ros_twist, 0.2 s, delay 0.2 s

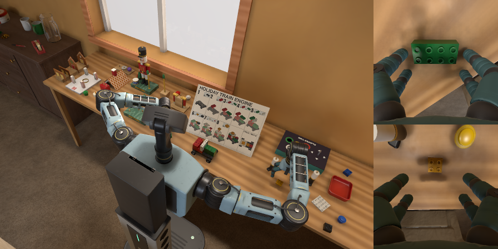R 443 -433 81, 0 0 -100, -1 -100 0, 78, tips 19 -47 131, 19 47 131, -19 47 131, -19 -47 131. L 395 260 22, 0 1 -100, -75 -66 0, 80, tips 18 48 131, 19 -48 131, -19 -48 131, -19 48 131. Base. Camera -400 -377 1163, 59 36 -73, 55 -84 3

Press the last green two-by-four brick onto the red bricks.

right_twist: {linear: {x: 0.000, y: 0.000, z: 0.000}, angular: {x: 0.00, y: 0.00, z: 0.00}}
right_gripper: {position: 0.078}
right_thumb: {thumb_x: 0.000, thumb_y: 0.000, thumb_z: 0.000}
right_index: {index_x: 0.000, index_y: 0.000, index_z: 0.000}
right_middle: {middle_x: 0.000, middle_y: 0.000, middle_z: 0.000}
right_ring: {ring_x: 0.000, ring_y: 0.000, ring_z: 0.000}
left_twist: {linear: {x: 0.000, y: 0.000, z: 0.000}, angular: {x: 0.00, y: 0.00, z: 0.00}}
left_gripper: {position: 0.055}
left_thumb: {thumb_x: 0.000, thumb_y: -0.035, thumb_z: 0.000}
left_index: {index_x: 0.000, index_y: 0.031, index_z: 0.000}
left_middle: {middle_x: 0.000, middle_y: 0.028, middle_z: 0.000}
left_ring: {ring_x: 0.000, ring_y: -0.031, ring_z: 0.000}
cmd_vel: {linear: {x: 0.000, y: 0.000}, angular: {z: 0.00}}
